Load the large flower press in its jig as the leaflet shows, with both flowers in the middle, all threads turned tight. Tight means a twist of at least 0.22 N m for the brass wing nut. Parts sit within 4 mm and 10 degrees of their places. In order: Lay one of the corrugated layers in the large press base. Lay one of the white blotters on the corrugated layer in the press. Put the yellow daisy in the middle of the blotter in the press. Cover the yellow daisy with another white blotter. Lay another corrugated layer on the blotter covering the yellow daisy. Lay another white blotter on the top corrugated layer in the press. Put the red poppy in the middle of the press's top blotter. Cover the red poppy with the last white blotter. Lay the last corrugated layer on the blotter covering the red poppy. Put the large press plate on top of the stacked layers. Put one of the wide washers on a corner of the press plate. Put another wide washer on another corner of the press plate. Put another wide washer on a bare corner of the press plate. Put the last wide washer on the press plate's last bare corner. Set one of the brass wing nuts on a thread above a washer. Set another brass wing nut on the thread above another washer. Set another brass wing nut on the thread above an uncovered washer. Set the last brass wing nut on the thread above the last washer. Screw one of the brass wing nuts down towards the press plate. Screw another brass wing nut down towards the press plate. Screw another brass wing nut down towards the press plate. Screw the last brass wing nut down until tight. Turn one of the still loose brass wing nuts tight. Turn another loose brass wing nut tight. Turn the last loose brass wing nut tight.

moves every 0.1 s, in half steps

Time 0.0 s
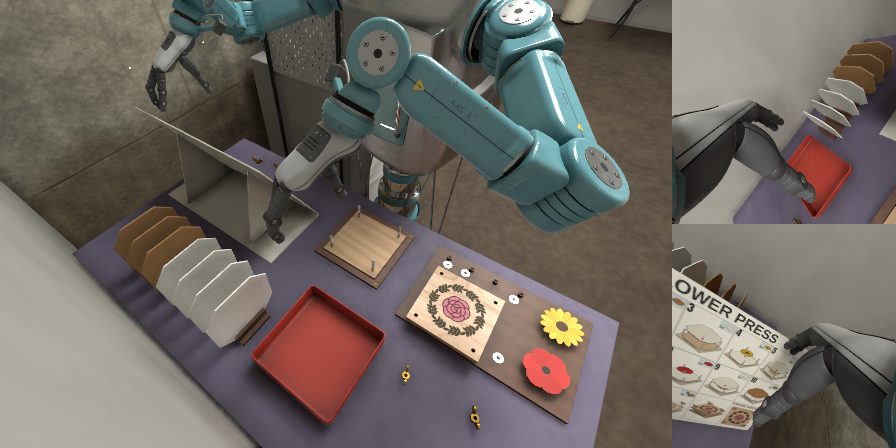C550 R406597430500600500420500439096t515488623i521606624m504606625e431584509 L487588329500600500580500561096t515512623i521394624m504394625e569572322

hold
E490502
E465505
E434510
E410514
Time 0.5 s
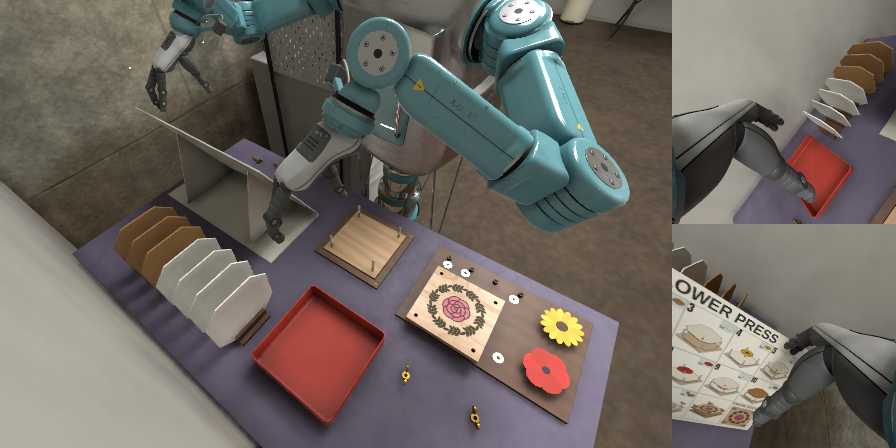C550 R406597430500600500420500439096t515488623i521606624m504606625e431584509 L487588329500600500579500561096t515512623i521394624m504394625e569572322

E404515
E419512
E449507
hold
hold
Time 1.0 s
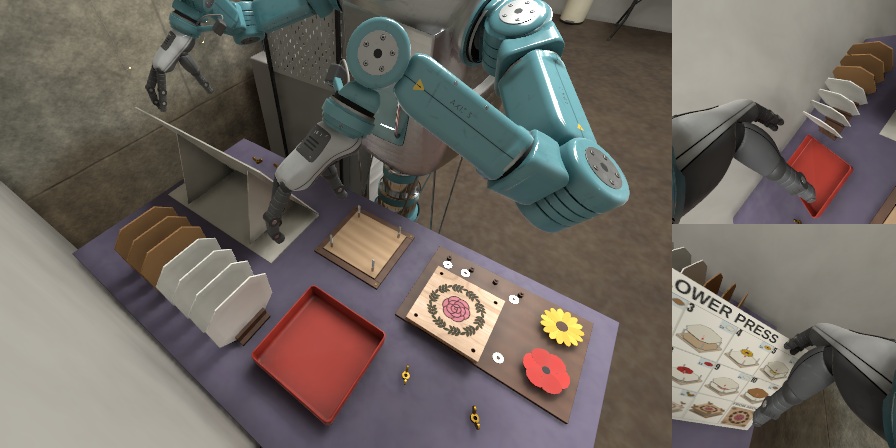C550 R406597430500600500420500439096t515488623i521606624m504606625e431584509 L487588329500600500579500561096t515512623i521394624m504394625e569572322

hold
hold
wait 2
R500474500
R500448500
R500440500
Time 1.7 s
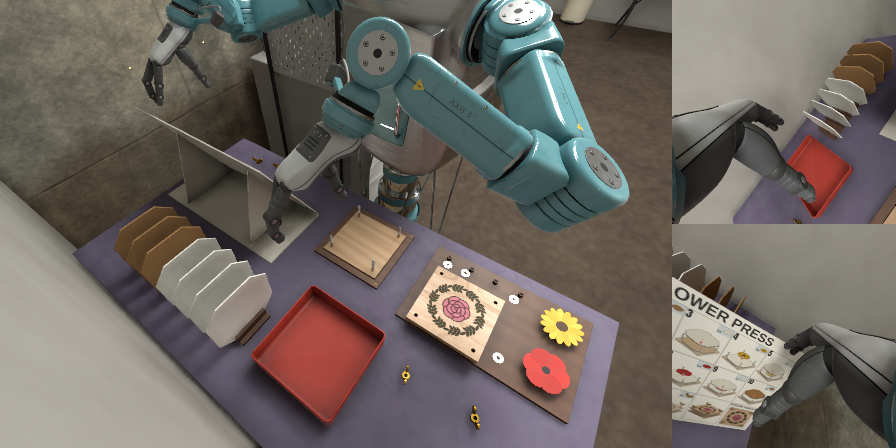C550 R406591430500600500420500440096t515488623i521606624m504606625e430582507 L487588329500600500580500561096t515512623i521394624m504394625e569572322

R500448500e487468487
R500470500e492474495
R500490500
hold
hold
B500500503
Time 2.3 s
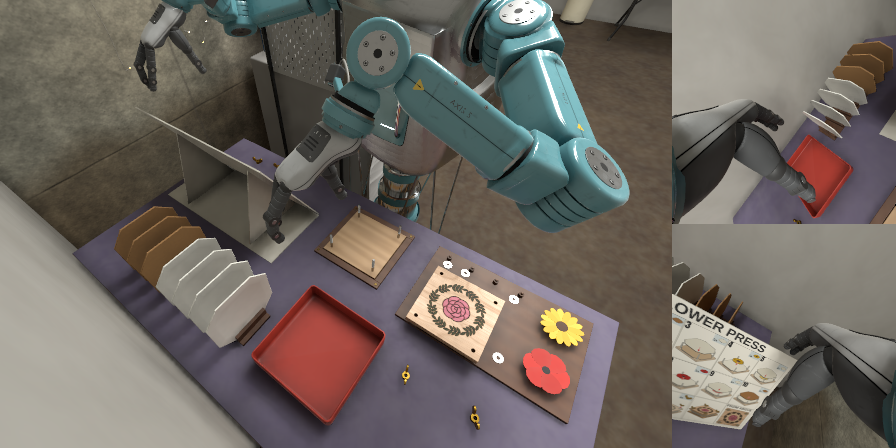C550 R406584430500600500420500440096t515488623i521606624m504606625e428577505 L487588329500600500580500561096t515512623i521394624m504394625e569572322

B500502511
B499504524
B498506536
B498508547
B497510556
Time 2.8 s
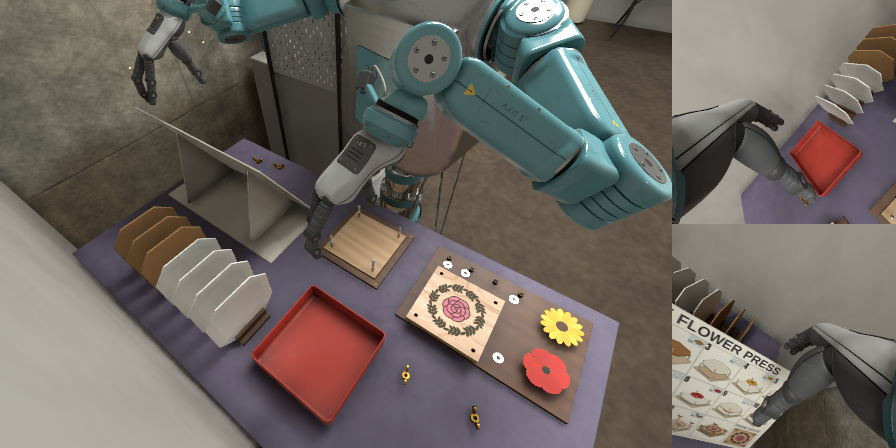C550 R412584414500600500427500431096t515488623i521606624m504606625e426578490 L503588322500600500572500569096t515512623i521394624m504394625e585572324

B497511563
B497511568
B496512572
B496512574
B496512573
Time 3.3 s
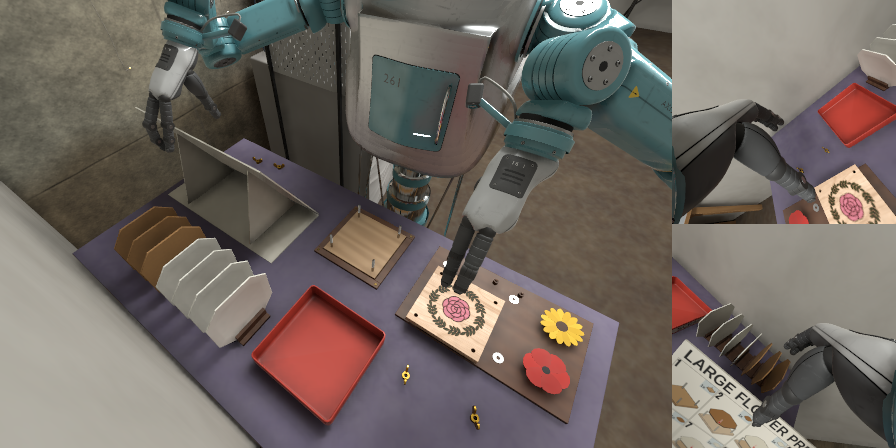C550 R430584379500600500446500416096t515488623i521606624m504606625e426577453 L541588311500600500554500584096t515512623i521394624m504394625e624572335

B496511570
B497511565
B497510558
B498508549
B498506539
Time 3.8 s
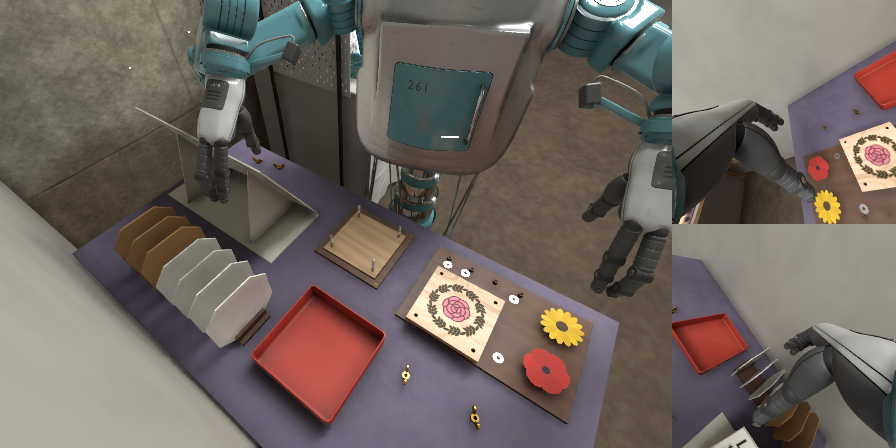C550 R460584347500600500470500405096t515488623i521606624m504606625e435577420 L585588311500600500530500596096t515512623i521394624m504394625e655572353

B499504528
B499503516
hold
hold
hold
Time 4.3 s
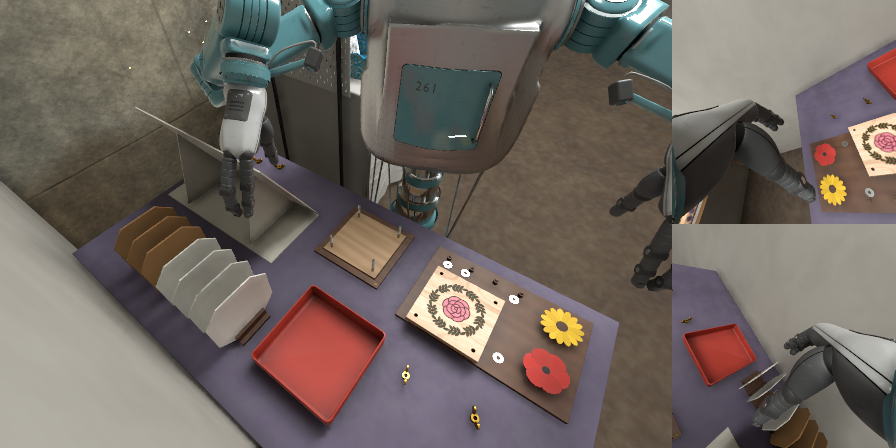C550 R467584341500600500476500403096t515488623i521606624m504606625e438577413 L594588313500600500524500597096t515512623i521394624m504394625e662572359

hold
hold
hold
Re492484507
Re480460517
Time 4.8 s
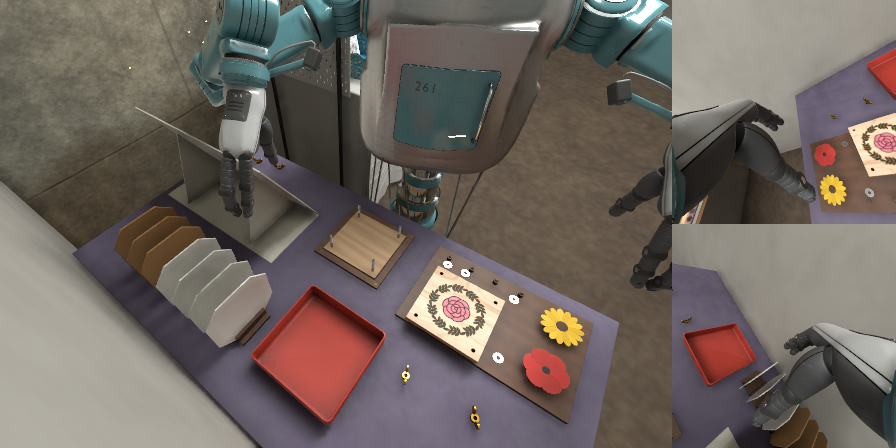C550 R467584341500600500476500403096t515488623i521606624m504606625e437576414 L594588313500600500524500597096t515512623i521394624m504394625e662572359

Re478450522
Re478448524
Re483450520
Re487452519
Re489454518
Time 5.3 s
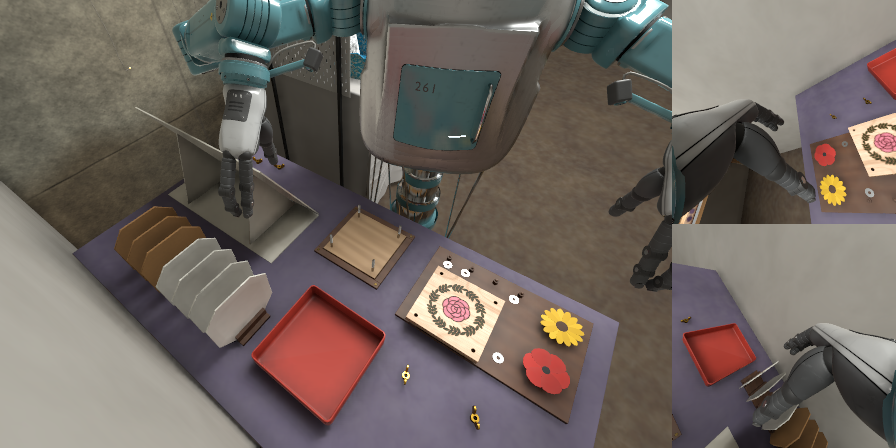C550 R467584341500600500476500403096t515488623i521606624m504606625e432563419 L594588313500600500524500597096t515512623i521394624m504394625e662572359

Re492456515
Re494456515
Re497458511
Re496462514
Re499472509
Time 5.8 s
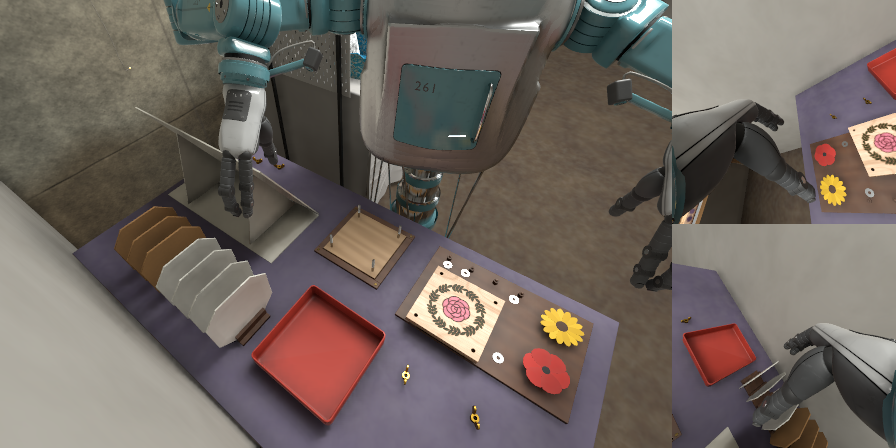C550 R467584341500600500476500403096t515488623i521606624m504606625e431552423 L594588313500600500524500597096t515512623i521394624m504394625e662572358

hold
hold
hold
R482504502499490503500t500504501i500496501m500496500 L504514501500510500500t500496501i500504501m500504500
R464510506499478503500t500510501i500490501m500490500 L509530501500522500500m500505500
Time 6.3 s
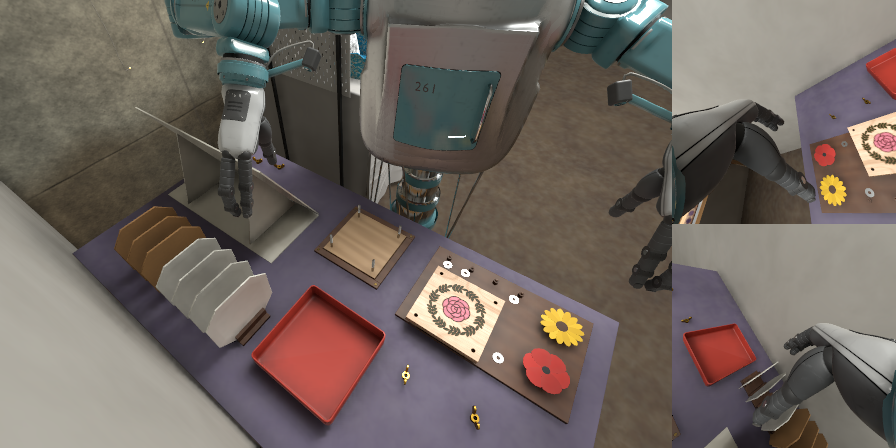C550 R466585341499600500478500402096t515489623i521604625m504605625e430550425 L594589313500600500527500596096t515511623i521396625m504395625e663572359

R448516509499470504500t500510501i500488501m500488500 L513542502500530500500t500496501i500505501m500505500
R440518509497464505500t500512500i500488500m500488500 L515550501500536500500t500496501m500501500
R436518510497462505500t500512500i500489500m500488500 L515554499500538500500t500488502i500507501m500502500
R434518511497462505500t500512500i500489500m500488500 L515554501500538500500t500497501i500501500m500501500
R434518511498462507500t500513500i500489500m500488500 L515552501500538500500t500492501i500505501m500504500
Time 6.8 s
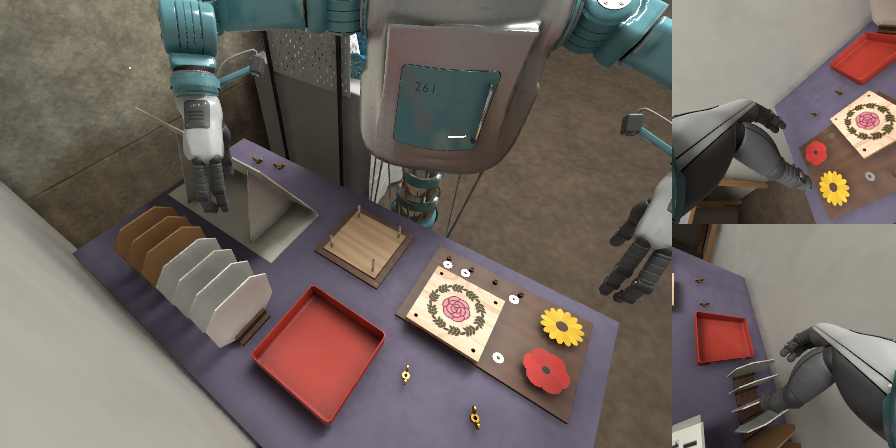C550 R450589344496600497511498401063t515508624i521585626m504586625e427555437 L598602313500600500556500583084t515501626i521404626m504400625e671576368

R436518510498462507500t500511500i500489500m500488500 L517554501500538500500t500503499i500499500m500501500
R435520509498460507500t500510500i500488500m500488500 L517554501501540502500t500496500i500503500m500502500
R435520509498460507500t500509500i500487500m500488500 L515554501501540502500t500506499i500497499m500499500
R436518510498462507500t500509500i500492500m500489500 L515554501500538500500
R436518510498462507500t500510500i500494500m500495500e501498496 L515554501499538498500
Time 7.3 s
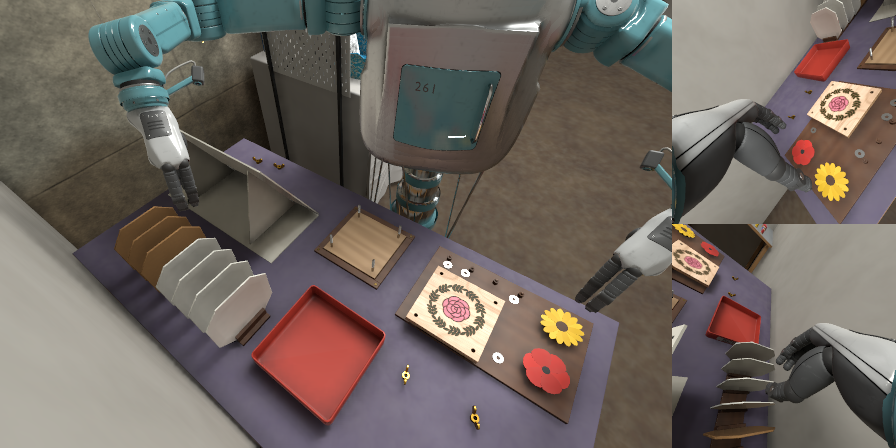C550 R434594346492599494542497409032t515522625i521568626m504569626e427557440 L601615313500600500580500560085t515502625i521404626m504401625e675578373

R436520510498460507500t500502499i500496499 L515554501500540500500
R436518510498460507500t501513496i500488497m500495498 L515554501500540500500
R436520510498462507500t500503500i500499500m500498500 L515554501500538500500
R437518508498462507500t501508498i500496499m500497499 L515550501500536500500
R448514509499468504500t499495502i500505501m500501501 L511542501498530501500
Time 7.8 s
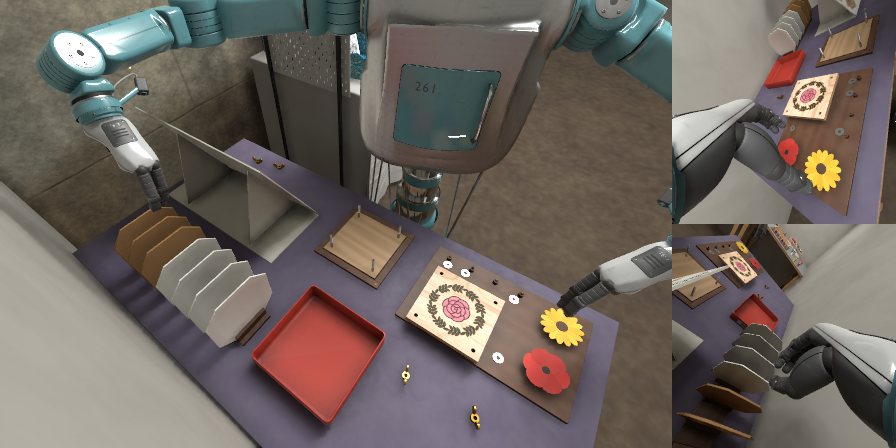C550 R417599349490599488571498429013t516533623i521560625m504563625e428558433 L606630314500600501596500528089t515505625i521402625m504401625e673583373

R462510506499478504500t499497501 L508530499497522499500
R480506502499488504500 L504516501499512498500
R492502501
hold
L500500500500500500500
hold
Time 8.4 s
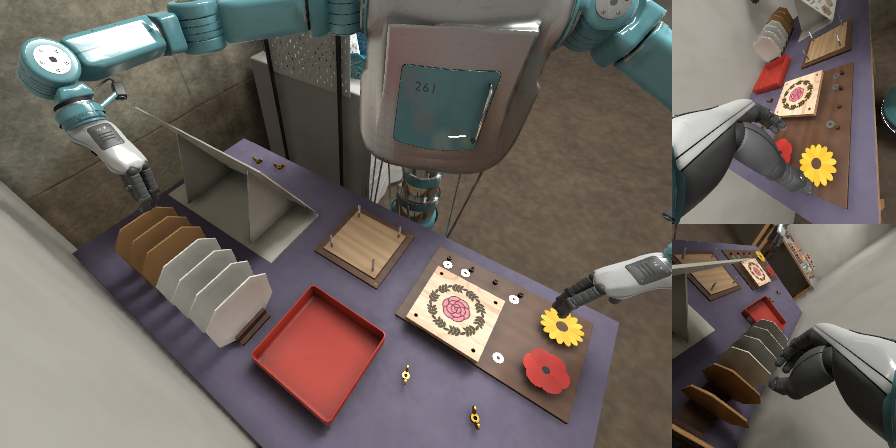C550 R410600350490598486580500440018t515530624i521563625m504563625e429558428 L607635314500600500599500515089t515505625i521402625m504401625e672585373

hold
hold
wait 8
R500506500e499516498 L500504500
R501520497e502552493 L500520500e494536502
R501538497e503580489 L500536500e490564503
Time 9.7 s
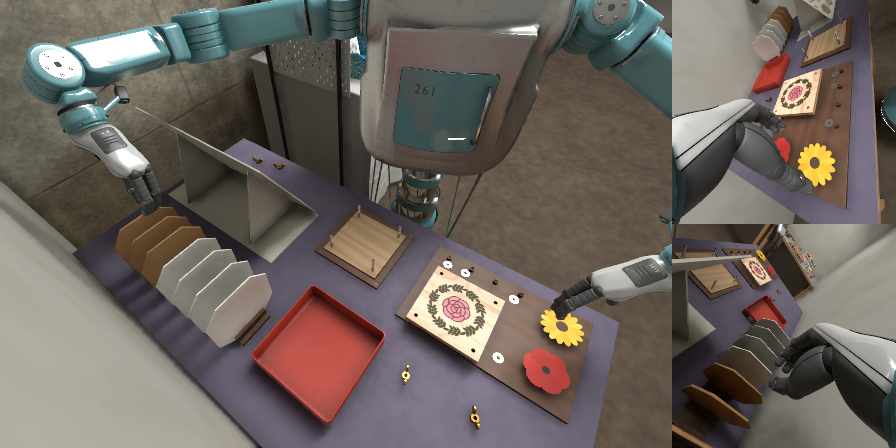C550 R410603349490598486580500440018t515530624i521563625m504563625e429563427 L607638314500600500599500515089t515505625i521402625m504401625e671588373

R499542498e502588487 L500542500e490572503
R498532501e504580486 L501532497e492562501
R499514503e508560485 L500516500e492544501
Re506532487 Le494522502
hold
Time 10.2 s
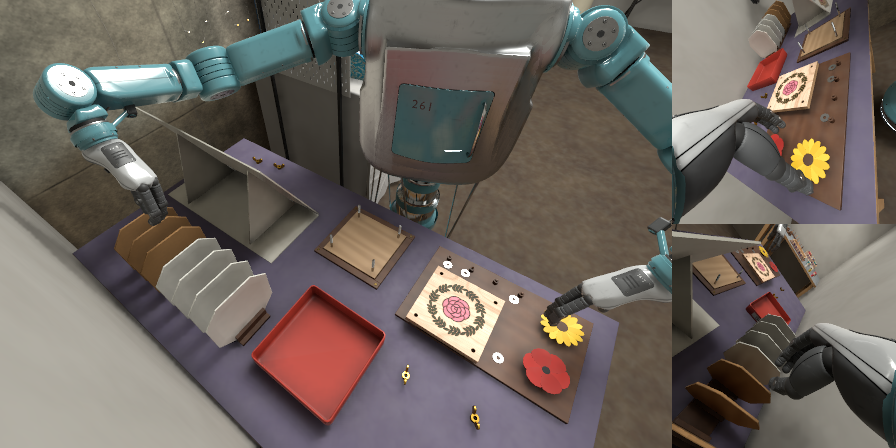C550 R410609350490598486580500440018t515530624i521563625m504563625e430581424 L607644314500600500599500515089t515505625i521402625m504401625e669602374

L500500500
hold
hold
R500516500
R499540498
R499550496
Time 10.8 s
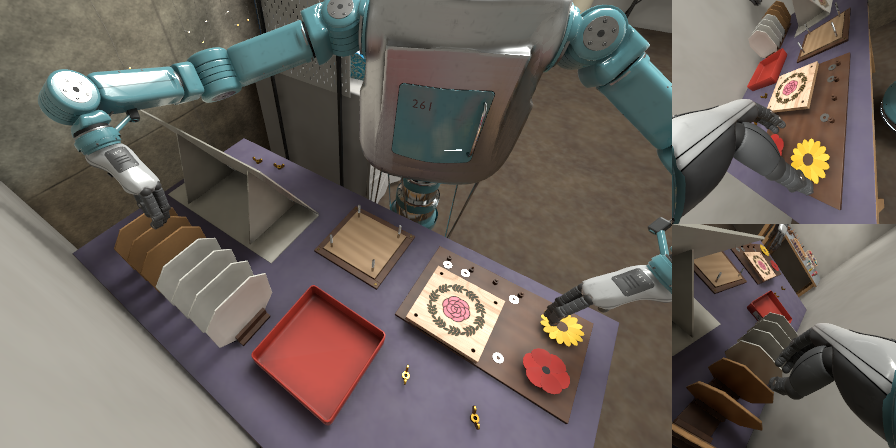C550 R410613349489598486580500440018t515530624i521563625m504563625e430582424 L607644314500600500599500515089t515505625i521402625m504401625e669602374

R499548496
R499532496
R499514498
hold
hold
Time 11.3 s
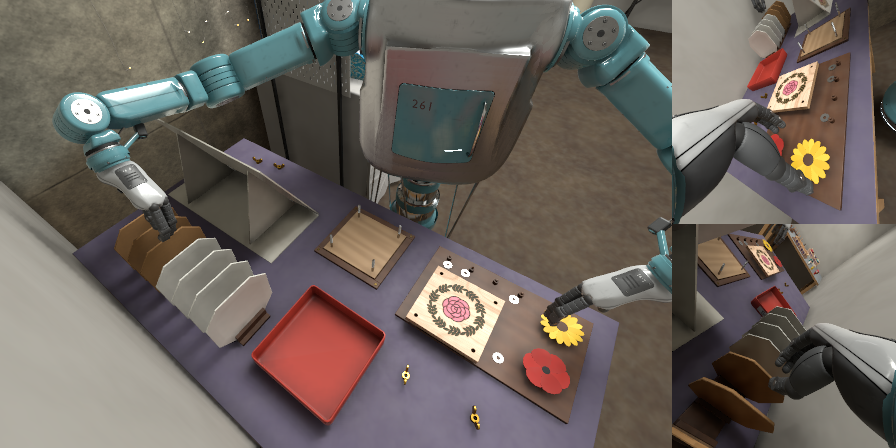C550 R410620349490598486580500440018t515530624i521563625m504563625e431585424 L607644314500600500599500515089t515505625i521402625m504401625e669602374

hold
R499518498499500498500
R499536496
R499542496
R497536497
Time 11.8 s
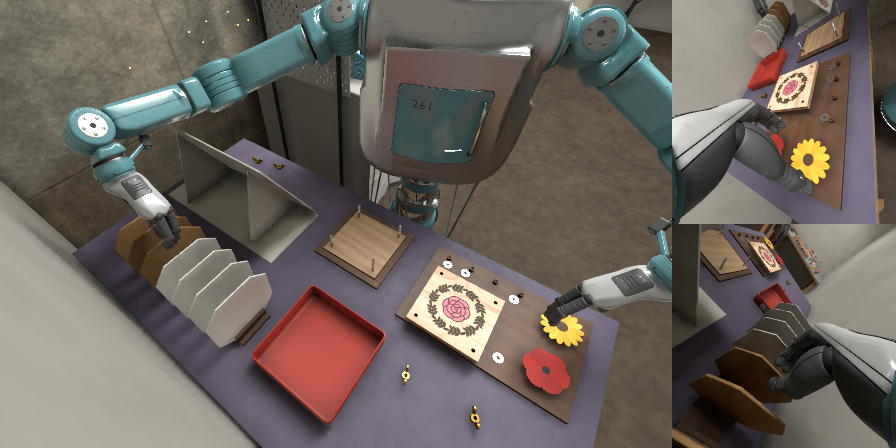C550 R409627348490599486580499440018t515530624i521563625m504563625e432587424 L607644314500600500599500515089t515505625i521402625m504401625e669602374

R499522498
R499508498
hold
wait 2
Rt500504500i500496500m500495500
hold
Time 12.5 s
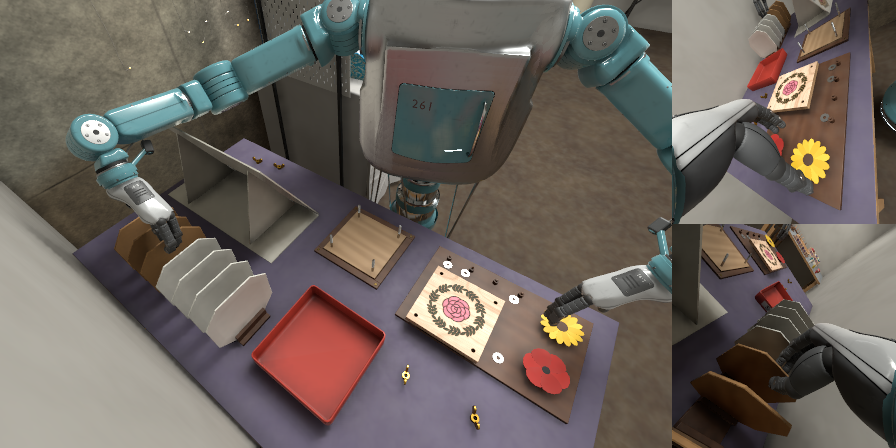C550 R409629348490599486580499440014t515532624i521562625m504561626e432588423 L607644314500600500599500515089t515505625i521402625m504401625e669602374

Rt500504500i500496500m500494500
Rt500504500i500496500m500494500
Ri500496500m500494500
Rt500504500i500495500m500494499
Rt500504500i500495500
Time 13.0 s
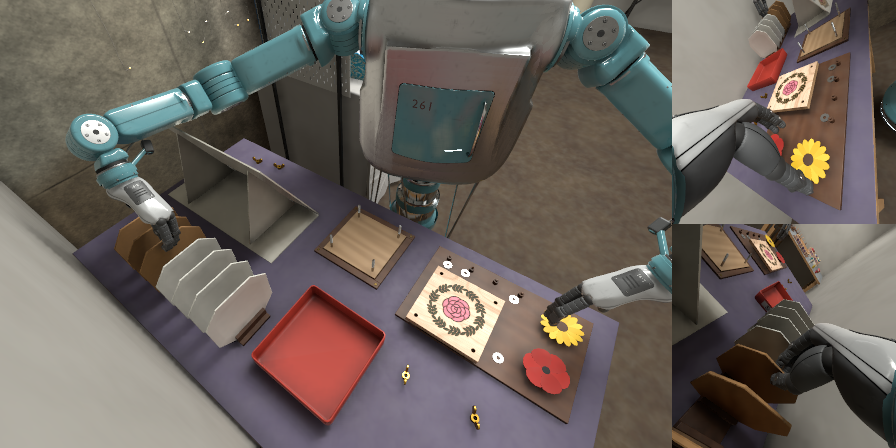C550 R409629348490599486580499440003t515536624i521556625m504553626e432588423 L607644314500600500599500515089t515505625i521402625m504401625e669602374

Rt500499500i500495500m500499499
Rt500502499i500499499m500498499
Rt501506498i500498499m500497499
Rt501510497i500498498m500497499
hold
Ri499497499
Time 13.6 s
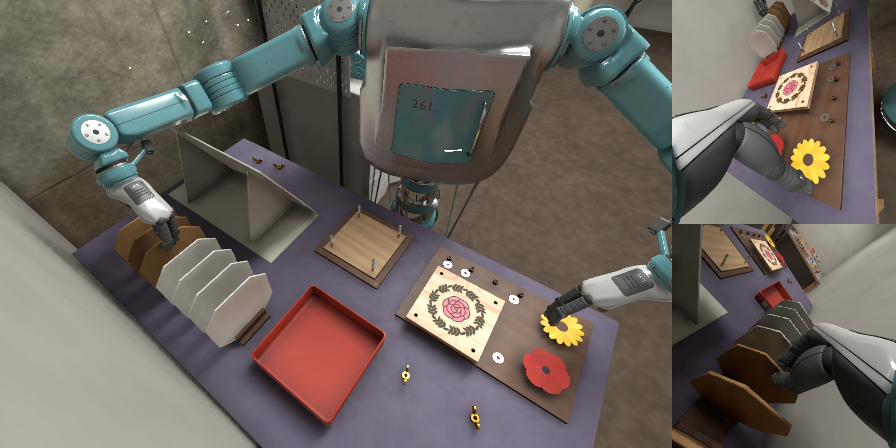C550 R409629348490599486580499440000t515538624i521553625m504553626e432588423 L607644314500600500599500515089t515505625i521402625m504401625e669602374

Rt501507498m500496498
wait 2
R500472500
R500442500
R500412500
R500396500
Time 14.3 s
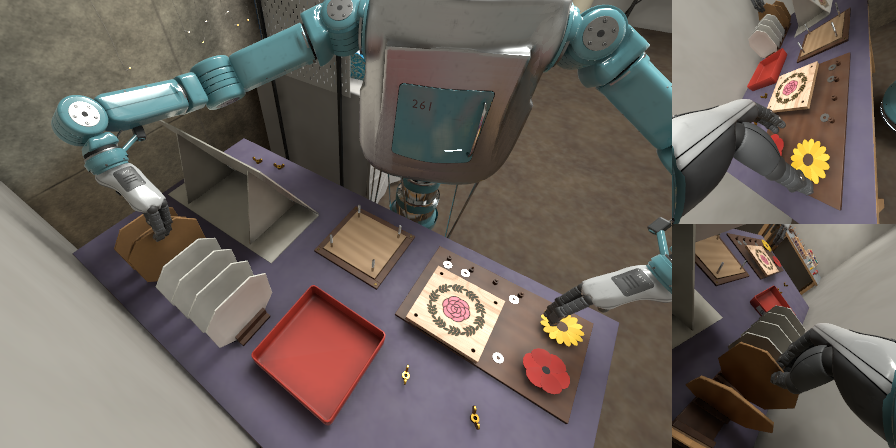C550 R409618348490599486580499440000t515538624i521554625m504552625e431584422 L607644314500600500599500515089t515505625i521402625m504401625e669602374

R500388500
R504390499
R520394496503502501500
R542402493506506506500
R571424485512512511500t499507498i500496498m501497499e502476493
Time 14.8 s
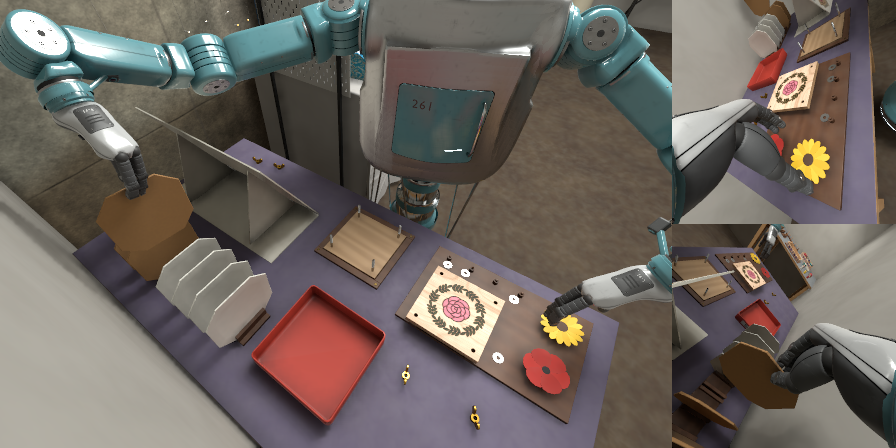C550 R413589347488599488579502439000t515538624i521554625m504552625e432573417 L607644314500600500599500515089t515505625i521402625m504401625e669602374

R594448480516518511500e506488485
R606462478519518513500e512490473
R608466477519518513500e514476466
R608466477519520513500e516458465
R610466481519520513500e521446462
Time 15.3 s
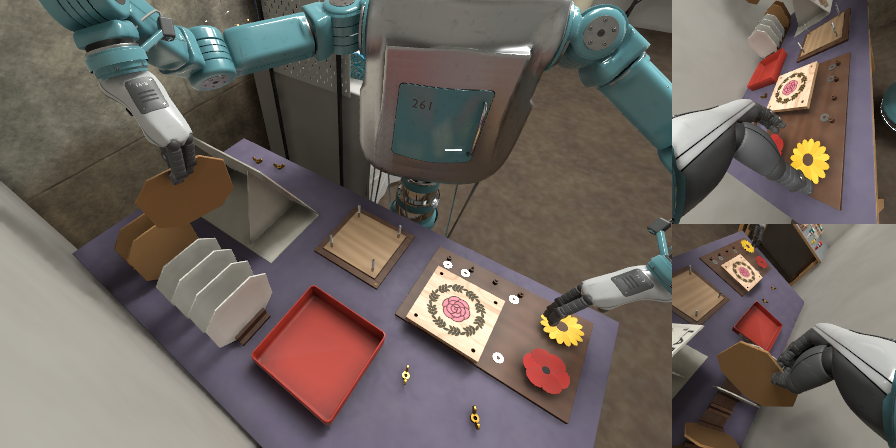C550 R440577342475596508566523429000t515538624i521554625m504552626e435566410 L607644314500600500599500515089t515505625i521402625m504401625e669602374

R610472483519516513500e527444462
R611482487517514513500e534442455
R613492492518512515500e538440460
R613506499518508515500e540444462
R612520507517502513500e541454465 Le500502500
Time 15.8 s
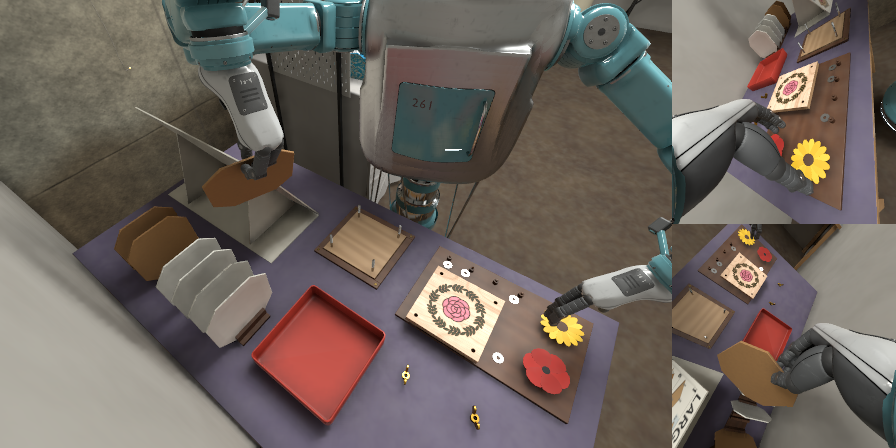C550 R467573340464590526553542427000t515538624i521553625m504552626e444550399 L607644314500600500599500515089t515505625i521402625m504401625e669602374

R607536518515498514500e540466468
R599548525513494513500e535478472
R591558533513490513500e532496470
R584568538512486511500e529514467
R576576540511484509500e527526468
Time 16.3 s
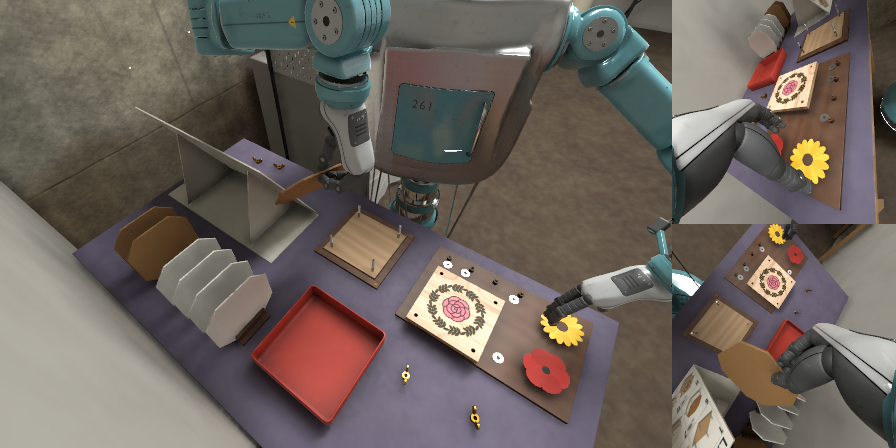C550 R496587348449579535550560437000t515538624i521553625m504552626e454547390 L607644314500600500599500515089t515505625i521402625m504401625e669602374

R571578542509482508500e526528470
R567582545509480508500e532528469
R567582545509480508500
R567584543509480508500
R559586539507482508500
